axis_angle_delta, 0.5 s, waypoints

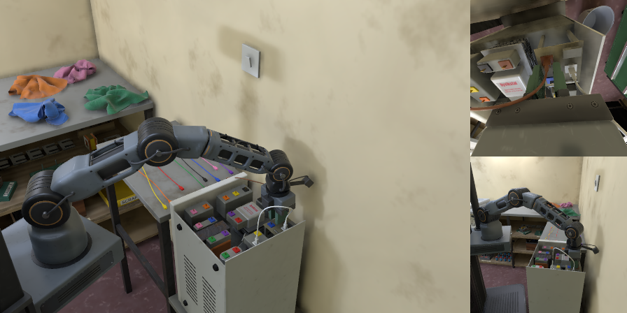R 513 -416 69, 8 -2 -100, -34 -94 -1, 18. Camera -425 -899 968, 69 47 -55, 57 -82 1

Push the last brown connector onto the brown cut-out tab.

position: -1.7 2.4 7.0; rotation: 0.71 -0.59 0.39 0.2
